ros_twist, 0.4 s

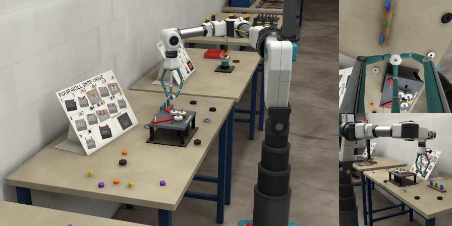R 488 -386 126, 0 -1 -100, -89 46 -1, 31, tips 0 -21 199, 19 12 199, -19 11 199. Base. Camera 264 1995 927, 9 -93 -35, -100 -10 -1

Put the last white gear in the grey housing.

twist: {linear: {x: -0.017, y: 0.239, z: 0.046}, angular: {x: 0.00, y: 0.00, z: 0.34}}
gripper: {position: 0.016}
thumb: {thumb_x: 0.000, thumb_y: 0.000, thumb_z: 0.000}
index: {index_x: 0.000, index_y: 0.000, index_z: 0.000}
middle: {middle_x: 0.000, middle_y: 0.000, middle_z: 0.000}
cmd_vel: {linear: {x: 0.000, y: 0.000}, angular: {z: 0.000}}
